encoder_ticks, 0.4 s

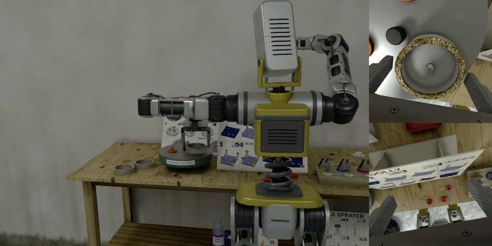R joints 137 5 -125 64 -37 90 -136, 478 -42 382, 1 0 -100, 0 -100 0, 110. L joints 86 80 -91 117 87 -86 37, 363 352 127, 0 0 -100, -1 -100 0, 110. Torso joints 447. Base. Camera -1278 116 594, 96 17 -21, 17 -99 -3
3608,2108,626,2779,1628,3078,500,110,3029,2954,1015,3382,3040,1065,2472,110,447,0,0,2048

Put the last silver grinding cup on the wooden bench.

3607,2108,626,2779,1628,3077,500,110,3005,2952,1003,3378,3020,1095,2473,110,447,0,0,2048
